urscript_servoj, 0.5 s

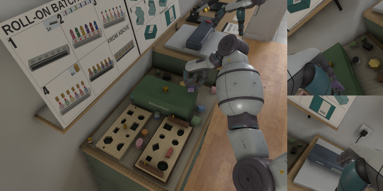R joints 93 74 -94 121 45 -56 63, 631 -346 283, 4 0 -100, 100 -2 4, 119, tips 21 -14 152, 30 130 154, 6 130 155. L joints 39 16 -45 112 -6 -103 58, 618 21 157, -1 7 -100, -95 -30 -1, 9, tips 22 -37 153, 23 -79 155, 9 -55 80. Torso joints 535. Camera 357 695 783, 45 -55 -70, -79 -62 -2
servoj([1.6311, 1.2975, -1.6491, 2.1136, 0.7823, -0.9761, 1.0972]) # right
rq_move(0) # right
set_thumb([0.021, -0.014, 0.152]) # right
set_index([0.030, 0.130, 0.154]) # right
set_middle([0.006, 0.130, 0.155]) # right
servoj([0.6872, 0.2724, -0.7893, 1.9486, -0.1044, -1.7999, 1.0082]) # left
rq_move(235) # left
set_thumb([0.022, -0.037, 0.153]) # left
set_index([0.023, -0.079, 0.155]) # left
set_middle([0.009, -0.055, 0.080]) # left
set_torso([0.535])

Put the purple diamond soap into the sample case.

servoj([1.6320, 1.2978, -1.6485, 2.1144, 0.7824, -0.9773, 1.0971]) # right
servoj([0.6274, 0.4122, -0.6398, 2.0279, -0.0797, -1.8662, 1.0598]) # left
rq_move(255) # left
set_thumb([0.023, -0.046, 0.151]) # left
set_index([0.025, -0.070, 0.152]) # left
